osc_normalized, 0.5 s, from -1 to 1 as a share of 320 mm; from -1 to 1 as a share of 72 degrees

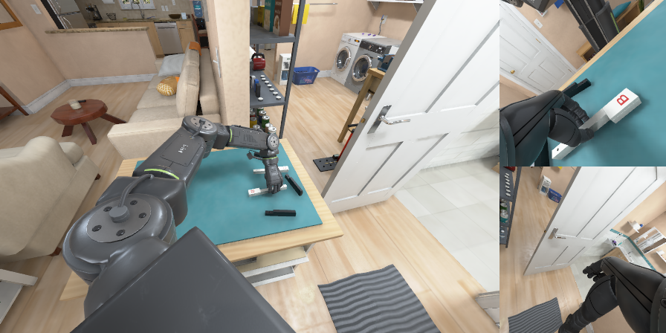R 517 -217 1413, 0 0 -100, 100 0 0, 81, tips 13 -10 103, 18 89 104, 3 90 105, -11 90 102, -24 88 86. L 487 276 849, 0 0 -100, 55 84 0, 9, tips 13 -28 105, 18 -49 106, 3 -50 106, -10 -50 102, -23 -45 92. Base. Head 42 46. Camera 114 54 1432, 52 46 -72, 67 -74 0

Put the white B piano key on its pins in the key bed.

[0.000, 0.000, 0.000, 0.000, 0.000, 0.000, -1.00, 0.000, 0.000, 0.000, 0.000, 0.000, 0.000, 0.000, 0.000, 0.000, 0.000, 0.000, 0.000, 0.000, 0.000, 0.000, 0.000, 0.003, 0.061, 0.000, 0.001, 0.003, 1.00, 0.005, -0.019, -0.010, 0.000, 0.016, -0.008, 0.000, 0.010, -0.006, 0.000, 0.005, -0.002, 0.000, 0.000, 0.000, 0.000, 0.000, 0.000, 0.000, 0.000]
